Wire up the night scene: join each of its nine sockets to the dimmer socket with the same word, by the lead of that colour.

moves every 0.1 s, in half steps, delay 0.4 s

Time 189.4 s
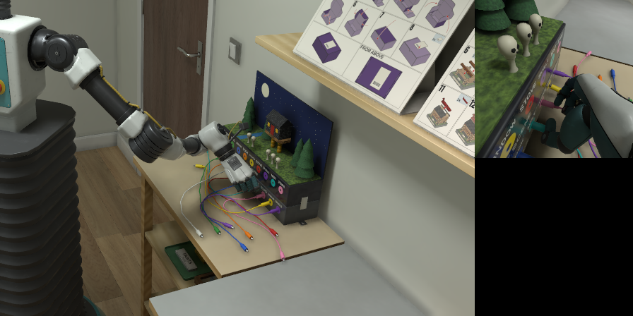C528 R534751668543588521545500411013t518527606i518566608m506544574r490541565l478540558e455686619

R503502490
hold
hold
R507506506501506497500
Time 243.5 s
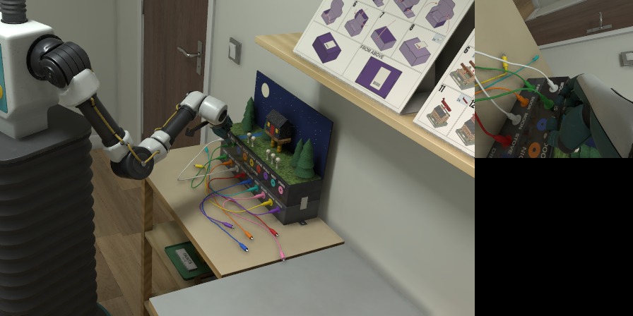C528 R510728704553583518468500595011t517529607i517566608m507544574r490541564l478540559e440709620

R503494480
R499496492498504501500
hold
hold
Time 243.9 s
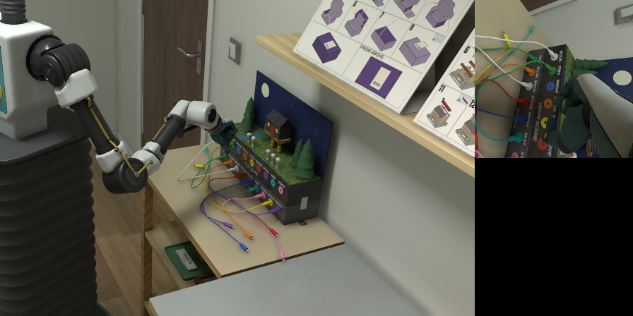C528 R513725684556583501499500600011t517529607i517566608m507544574r490540566l479539560e439708603

R499498503
B499497500
B495490500
B491482501
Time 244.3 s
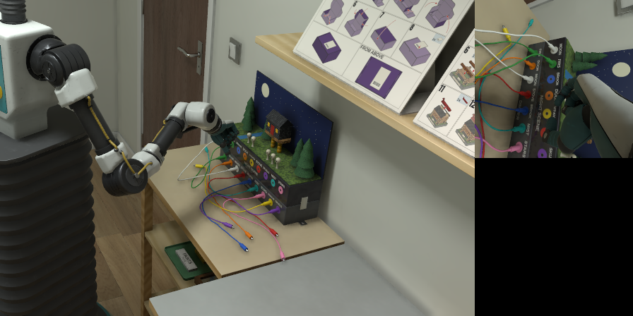C528 R513725681556583498503500600011t517529607i517566608m507544574r490540566l479539560e439707600

B488477501
B488477501
B492483501
hold
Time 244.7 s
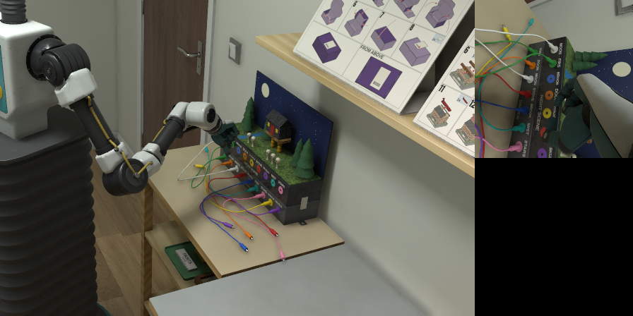C528 R514725680556582498503501600011t517529607i517566608m507544574r490540566l479539560e440707598

hold
hold
hold
hold
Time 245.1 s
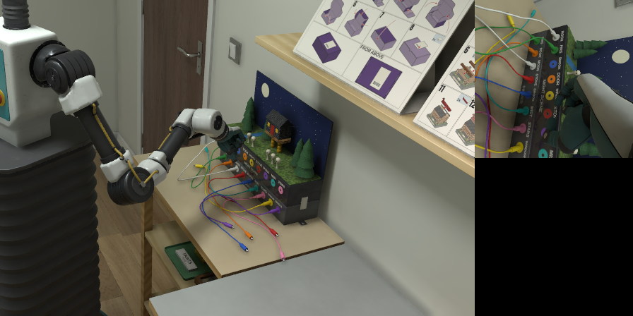C528 R519725669556583498503500600011t517529607i517566608m507544574r490540566l479539560e445707589

hold
hold
hold
hold
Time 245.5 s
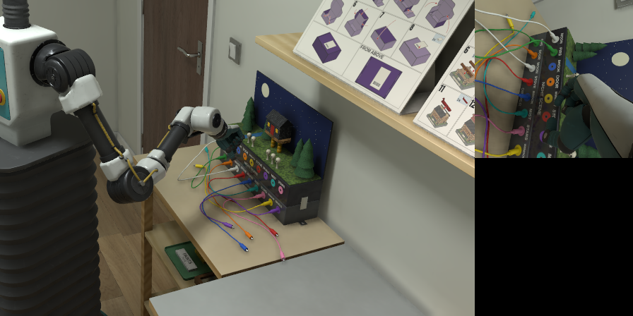C528 R518724672557582498503501600011t517529607i517566608m507544574r490540566l479539560e444708590

hold
hold
R482498486500502500500
R469500465500508500500
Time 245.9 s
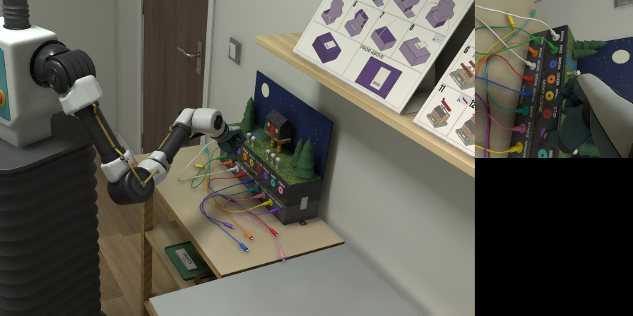C528 R518725671556583498503500600011t517529607i517566608m507544574r490540566l479539560e445707590

R467502431499528498500
R478504405499548498500
R495506399499562498500
R513508405499566498500
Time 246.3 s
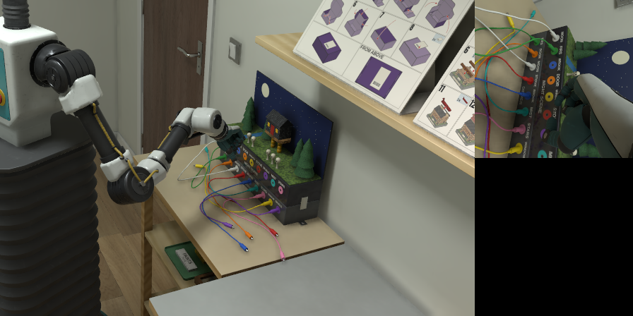C528 R517725670556583498503500600011t517529607i517566608m507544574r490540566l479539560e444707589

R523508410499568498500
R527510410497566497500
R530510405497566497500
R531514398497564497500
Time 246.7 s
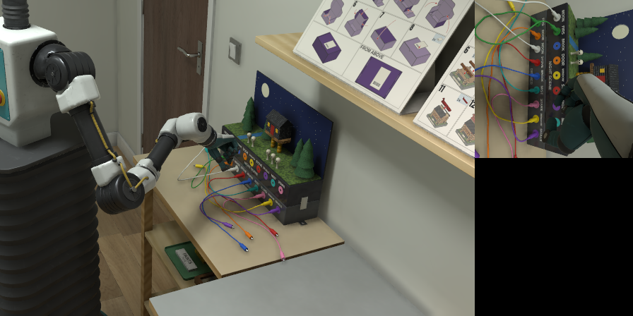C528 R513726653554582483530500595011t517529607i517566608m507544574r490540566l479539560e440704574

R532526389497548499500
R531544392499528498500
R529572407500512500500
R523594431
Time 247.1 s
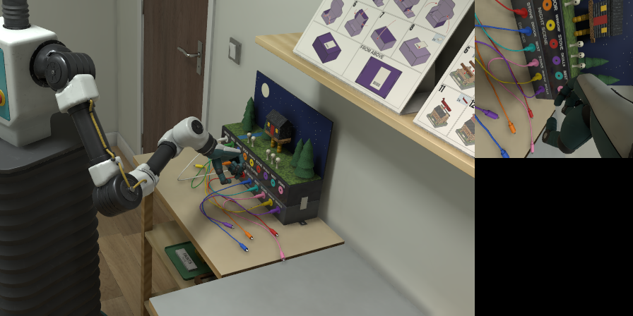C528 R517728634542581460568500573011t517529607i517566608m507544574r490540566l479539560e440701569

R513596461
R506584483
R502560495
R501542497
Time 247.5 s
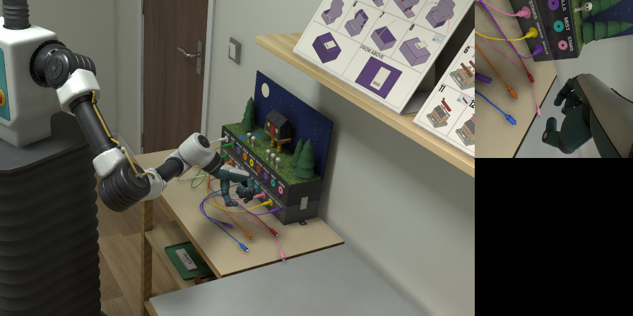C528 R523737613533581451583500555011t517529607i517566608m507544574r490540566l479539560e446686555

R500520500
hold
hold
hold
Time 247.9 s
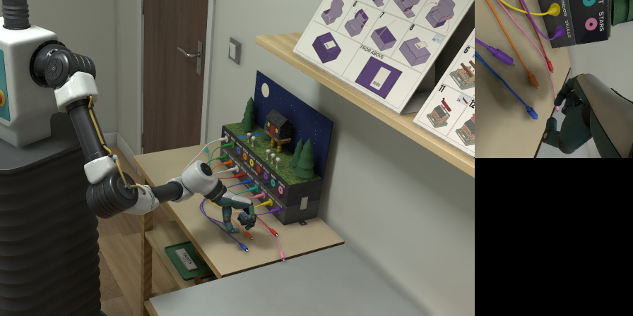C528 R525754607532581451584500555011t517529607i517566608m507544574r490540566l479539560e438696559

hold
hold
R501496504
hold
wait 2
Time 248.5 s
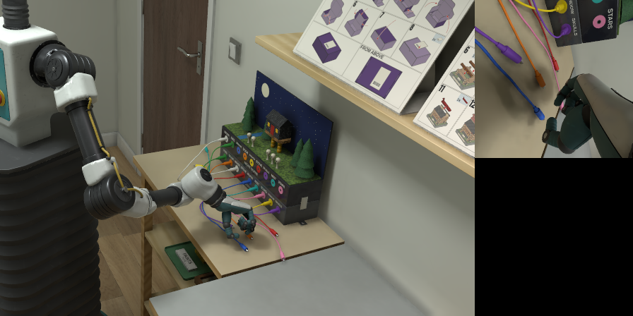C528 R525757607532581451584500555011t517529607i517566608m507544574r490540566l479539560e436697560

R503512497
R507526491500502500500
R506534489
R504534494
R499528498
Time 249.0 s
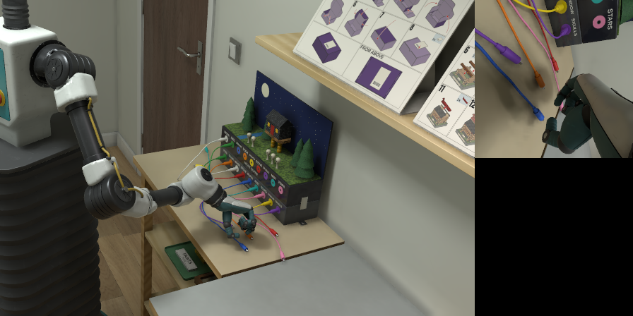C528 R525757607532581451584500555011t517529607i517566608m507544574r490540566l479539560e437698560

R498518501
R499506503
R499500503
hold
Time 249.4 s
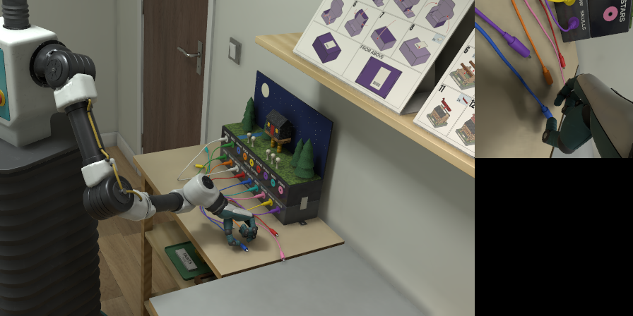C528 R527763605532581451584500554011t517529607i517566608m507544574r490540566l479539560e435700563

Rt501505500i501495500
hold
Ri501495500
Rt500502500i500495500
